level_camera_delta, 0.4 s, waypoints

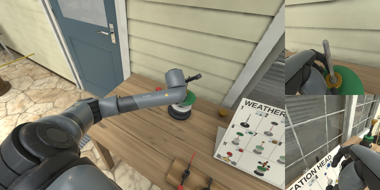R 581 321 172, -1 82 57, 99 9 -12, 25, tips 17 18 108, 26 74 109, 6 44 75, -13 40 67. L 223 489 523, 46 89 -1, 9 -6 -99, 16, tips 17 -24 108, 26 -67 109, 6 -44 69, -13 -41 62. Base. Head 36 44. Camera 1403, 0 69 72, 100 0 0

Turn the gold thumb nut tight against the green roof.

R500500500500500500501t500500500i500500500m500500500r500500500 L501501502499582500485t501492497i499510496m500500495r500499495 B500500500
